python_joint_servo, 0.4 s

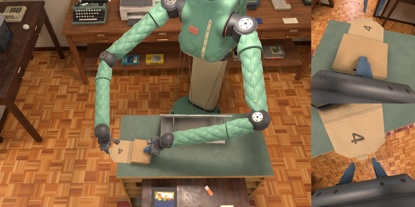R joints 65 28 -76 65 -111 82 -81, 951 -198 898, 0 1 -100, 89 45 0, 50. L joints 73 35 -102 91 -102 26 -5, 842 14 904, 31 -61 -73, -89 -45 0, 0. Torso joints 849. Base. Camera 1408 502 2451, -48 -33 -82, -53 85 -3
right.servo_j([1.129, 0.485, -1.324, 1.142, -1.938, 1.427, -1.406])
right.gripper.move(0.050)
left.servo_j([1.267, 0.616, -1.777, 1.595, -1.788, 0.452, -0.089])
left.gripper.move(0.000)
torso.move(0.849)
base.move(0.000, 0.000, 0.000)

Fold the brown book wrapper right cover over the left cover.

right.servo_j([1.114, 0.471, -1.335, 1.114, -1.948, 1.407, -1.413])
left.servo_j([1.265, 0.613, -1.781, 1.589, -1.790, 0.457, -0.088])
left.gripper.move(0.001)
